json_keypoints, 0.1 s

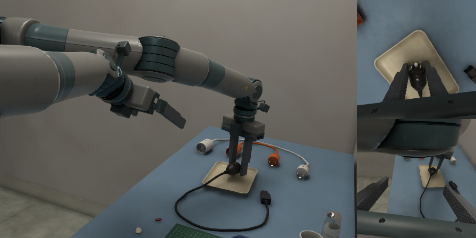R 513 300 1052, 16 83 -53, 98 -19 0, 128. L 680 584 831, 0 0 -100, 90 -44 0, 36. Camera 857 -525 1330, -31 90 -30, 93 35 7
{"right": {"points": [493.6, 200.3, 1115.5, 440.6, 314.6, 1052.4, 585.7, 285.9, 1051.8]}, "left": {"points": [680.2, 584.3, 950.7, 705.2, 571.9, 830.7, 655.3, 596.5, 830.6]}}

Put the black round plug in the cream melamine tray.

{"right": {"points": [493.7, 200.6, 1115.4, 440.5, 315.0, 1052.4, 585.7, 286.3, 1051.6]}, "left": {"points": [679.0, 584.7, 938.8, 699.6, 574.5, 818.9, 659.0, 594.5, 818.7]}}
